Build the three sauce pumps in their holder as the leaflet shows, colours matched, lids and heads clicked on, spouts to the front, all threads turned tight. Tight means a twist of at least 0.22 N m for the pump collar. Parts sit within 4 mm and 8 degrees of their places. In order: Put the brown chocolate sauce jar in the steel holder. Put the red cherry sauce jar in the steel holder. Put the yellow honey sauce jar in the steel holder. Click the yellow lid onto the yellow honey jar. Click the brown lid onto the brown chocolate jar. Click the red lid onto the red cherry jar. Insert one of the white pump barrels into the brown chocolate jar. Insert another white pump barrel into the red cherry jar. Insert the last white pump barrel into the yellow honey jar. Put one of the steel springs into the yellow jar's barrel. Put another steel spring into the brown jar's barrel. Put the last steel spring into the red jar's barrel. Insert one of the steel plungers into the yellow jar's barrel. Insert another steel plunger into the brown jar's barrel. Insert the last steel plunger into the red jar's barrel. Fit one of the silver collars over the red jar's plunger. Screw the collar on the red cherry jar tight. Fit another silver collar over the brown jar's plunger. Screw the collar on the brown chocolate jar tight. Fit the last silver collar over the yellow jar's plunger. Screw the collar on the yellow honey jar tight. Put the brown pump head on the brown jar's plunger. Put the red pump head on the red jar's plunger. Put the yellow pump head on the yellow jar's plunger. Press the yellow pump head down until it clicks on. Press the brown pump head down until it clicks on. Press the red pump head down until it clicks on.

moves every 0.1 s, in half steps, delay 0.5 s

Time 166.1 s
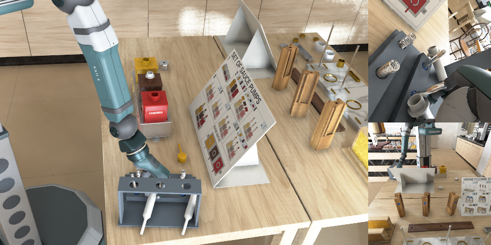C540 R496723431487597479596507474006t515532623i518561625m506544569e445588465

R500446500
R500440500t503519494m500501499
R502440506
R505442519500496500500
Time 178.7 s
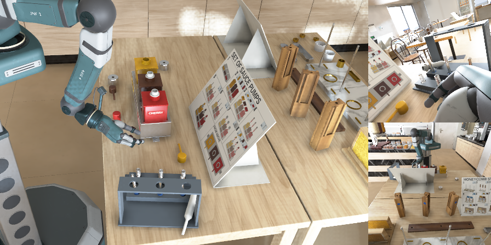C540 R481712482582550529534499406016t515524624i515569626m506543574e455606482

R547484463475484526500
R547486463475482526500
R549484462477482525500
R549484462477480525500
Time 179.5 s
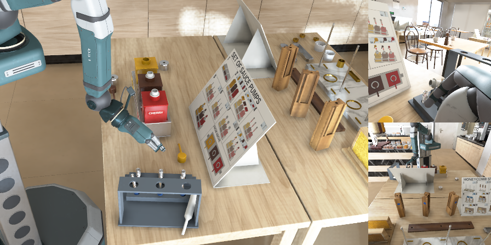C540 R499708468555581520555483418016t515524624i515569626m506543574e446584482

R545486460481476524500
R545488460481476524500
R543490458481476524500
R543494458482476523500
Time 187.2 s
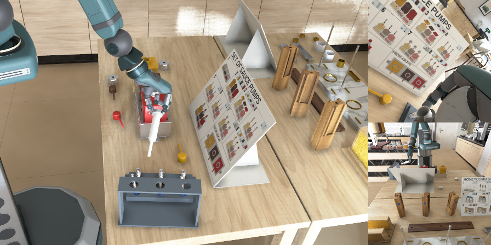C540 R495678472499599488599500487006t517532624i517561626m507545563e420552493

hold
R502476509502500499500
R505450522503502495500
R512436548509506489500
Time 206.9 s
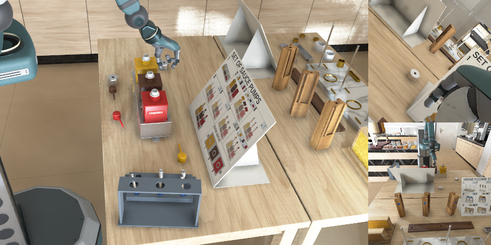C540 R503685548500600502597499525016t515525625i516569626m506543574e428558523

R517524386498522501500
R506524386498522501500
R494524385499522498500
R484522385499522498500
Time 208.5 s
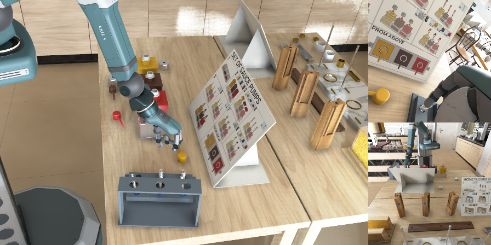C540 R504705462501600501593500464016t515525625i516569626m506543574e440573483

hold
R500516497
R500532497
R500538500
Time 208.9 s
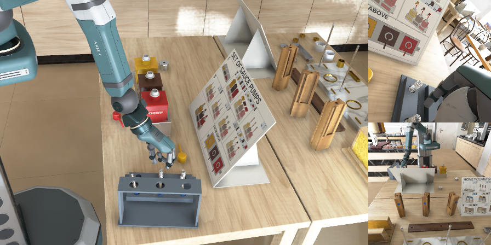C540 R501712453500600500591500458016t515525625i516569626m506543574e441578476

R500530500
R498516501
hold
R500500500
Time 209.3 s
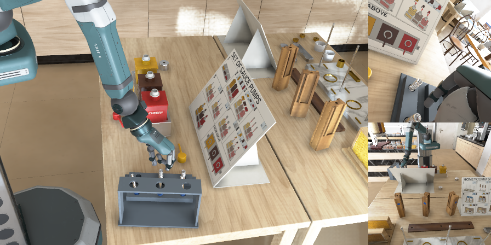C540 R500714452500600500591500458016t515525625i516569626m506543574e441579476

Rt500506500i500494500
hold
Rt500506500i500494500
Rt500505500i500494500
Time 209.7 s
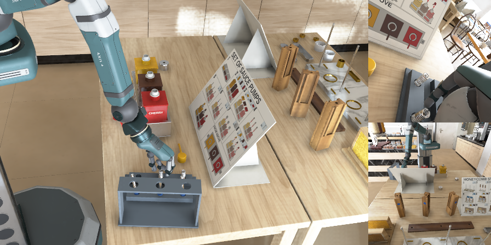C540 R500719452500600500591500458016t515525625i516569626m506543574e444584474

Rt500505500i500494500
Rt499505500i500493500
Rt500502499i501496499
Rt500506498i501493497m500500499
Rt501508497i502491496m500500497
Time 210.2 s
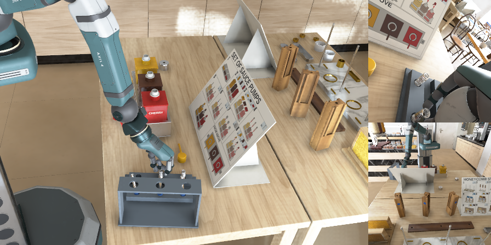C540 R500719452500600500591500458007t515531625i516563626m506543574e444584474

Rt501509497i501492497
Rt501510497m500500497
Rt501509498i501492498m500500497
Rm500500497
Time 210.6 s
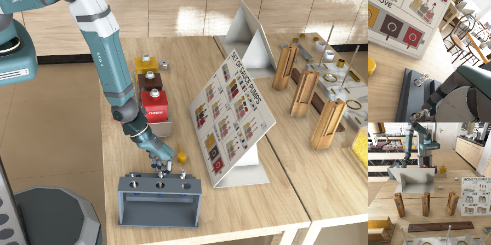C540 R501719452500600500591500458003t515533625i516559626m506544574e444584474

R500498500
R500484500i501491497m500500497
R500468500
R498444504
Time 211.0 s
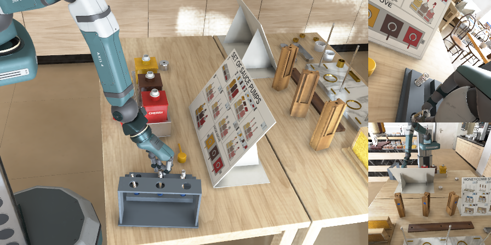C540 R500719452500600500591500458002t515534624i516558625m506544570e444584474

R498426513500498500500m500500497
R496414532500494500500
R491412552500490500500
R490418572500486500500m500501498
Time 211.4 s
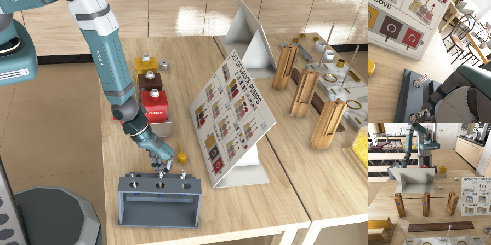C540 R501717452500600500591500458002t515534625i516558626m506544567e443583475

R487428584500484500500
R485440594501482502500
R486446598501480502500
R485452604501478502500
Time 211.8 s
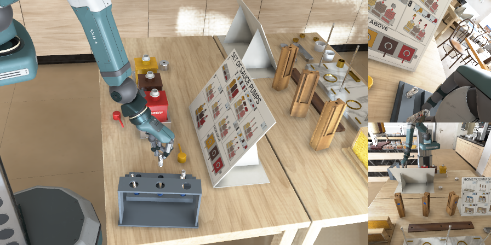C540 R500702456500600500592500460002t515534625i516558626m506544564e437572479

R485458607501478502500
R485462609500476500500
R486464611500476500500
R485466612501476502500
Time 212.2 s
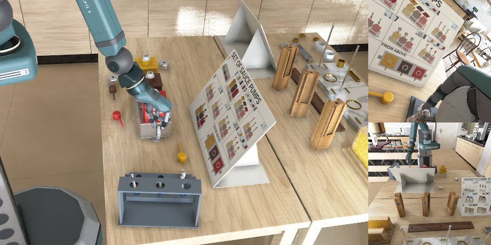C540 R497687473500600500596500471003t515534625i516558626m506545563e429559489

R483470614501474502500
R484472615500474500500
R483474616501472502500
R484478618501472502500
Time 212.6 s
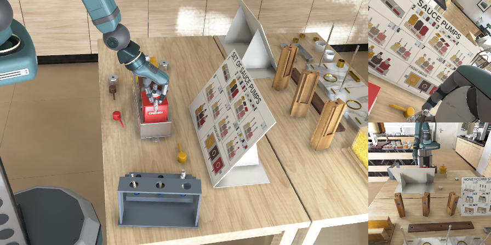C540 R493679494500600499599499487003t515534625i516558626m506545563e421551499

R484484618503472500500
R484496615502474499500
R484508608502474499500
R486524583501482502500
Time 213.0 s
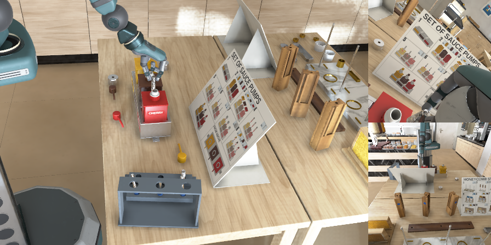C540 R490672515500600499600500505003t515534625i516558626m506545563e414547507

R491534552501490502500
R496526527
R498510513502498499500
hold
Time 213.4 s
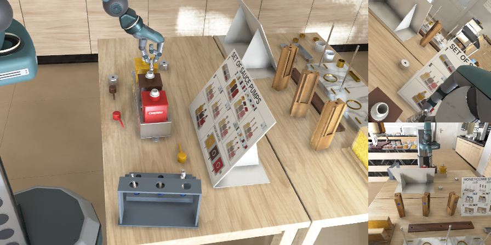C540 R487670537501600499597500524003t515534625i516558626m506545563e410545514

R500500503
R501504502
R503512500500500503500
R503518500
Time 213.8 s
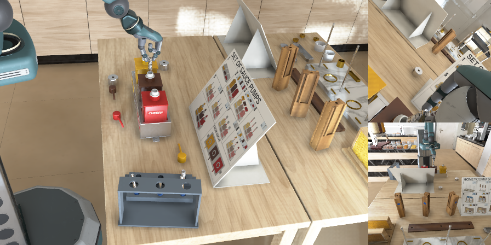C540 R486675546500600500595500531003t515534625i516558626m506545563e414548519

R503522500
R500522500
R500528500
R499534498
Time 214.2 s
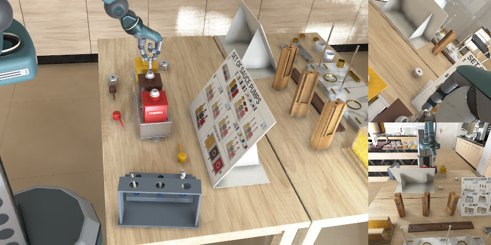C540 R485675547500600500595500531003t515534625i516558626m506545563e414548520

R500538500
R500534500
R500520500
hold
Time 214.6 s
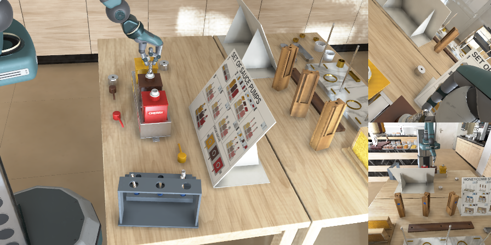C540 R486680547499600500595501531003t515534625i516558626m506545563e418550521

hold
Rt501507498i501494498
R500498500t500502499i500498499
Rt500499500i500501500
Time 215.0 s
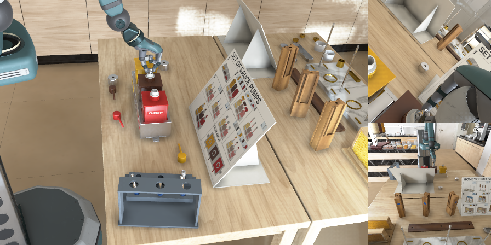C540 R486687547499600500595501531003t515534625i516558626m506545563e423554522

Rt500497500i500503500
Rt500495500i499505500
Rt500492500i499509500m500499505
Rt500495500i500506500m500499504
R502498499t500498500m500499508
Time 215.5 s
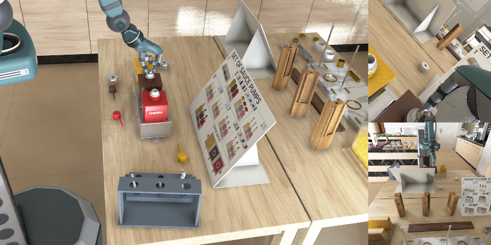C540 R486687547499600500595501531004t515533625i516559626m506545563e424555523

R502482496m500500505
R506466492500502500500t500499500i500501500m500501504
R522466471500508500500m500500502
R543482448500516500500m500500502
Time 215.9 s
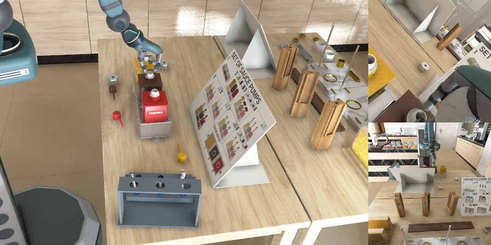C540 R486687547499600500595501531011t515528625i515565626m507545564e424555523

R562502427500520500500m500500502
R570516415500522500500m500500502
R572522408500522500500
R568526406500522500500
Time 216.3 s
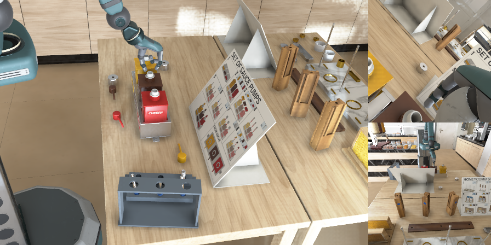C540 R486684546499600499595501531015t515526625i516568626m507544571e421553521

R562530403499522498500
R560530400499522498500
R552530394499522498500
R543530390499522498500
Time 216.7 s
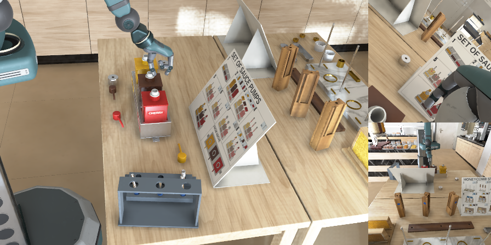C540 R497683533499600500598501518016t515525625i515569626m507544573e425554516

R532532389499520498500
R524532388499520498500
R514530383499522498500
R506530383499522498500
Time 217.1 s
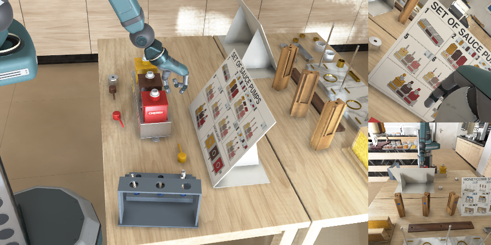C540 R510689515499600500600501503016t515525625i515569626m507544574e434562508

R500532382499522498500
R498534386499520498500
R497538390499520498500
R496542396500518500500
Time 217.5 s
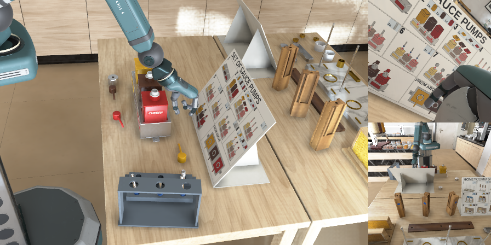C540 R518695493499600500599501488016t515525625i515569626m507544574e441569499

R494544419500514500500
R496544446499508498500
R497528474499504498500
R498510488
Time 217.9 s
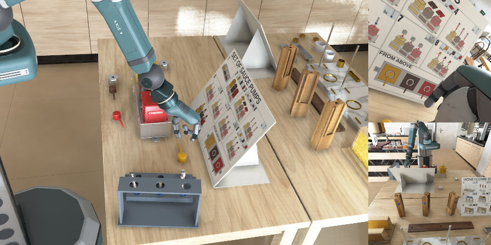C540 R519701470500600500596500473016t515525625i515569626m507544574e443575487

hold
hold
R498516501
R500532503
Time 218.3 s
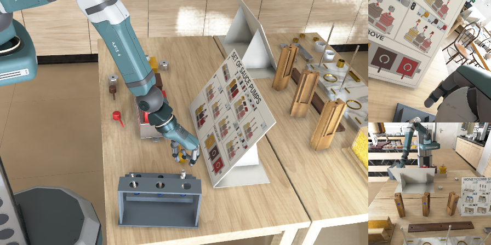C540 R518710454500600500593500463016t515525625i515569626m507544574e445584479

R500538503
R500530500
R498518501
hold
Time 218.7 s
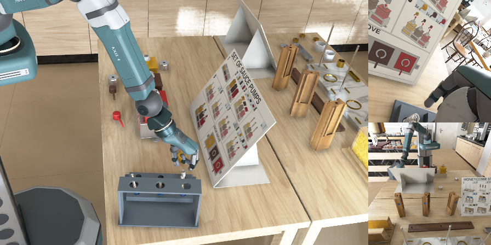C540 R518712452500600500593500462016t515525625i515569626m507544574e446585478

hold
Rt500506500i500494500
hold
Rt500506500i500493500
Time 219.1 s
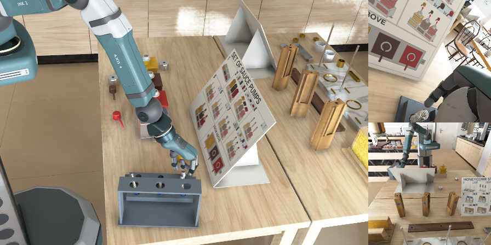C540 R518718452500600500593500462016t515525625i515569626m507544574e448590477

Rt500505500i500493500
Rt500505500i501493500
Rt500505500i501493500
Rt500502499i501496499
